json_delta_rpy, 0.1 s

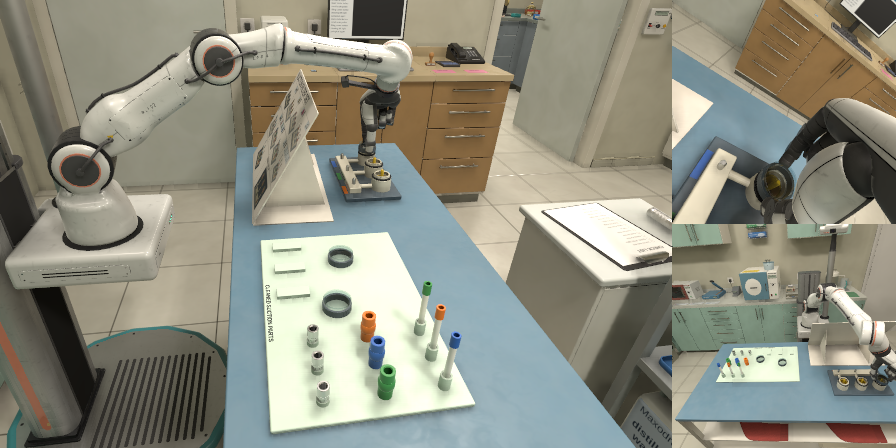R 743 257 77, -1 -1 -100, 8 100 -1, 27, tips 22 33 177, 22 99 178, 9 64 89, -14 61 79, -32 60 72. Base. Camera 440 -939 541, 15 84 -52, 99 -16 4

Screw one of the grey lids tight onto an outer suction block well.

{"arm": {"rotation": {"roll": 0.0, "pitch": 0.0, "yaw": -5.5}, "grip": 0.09}}
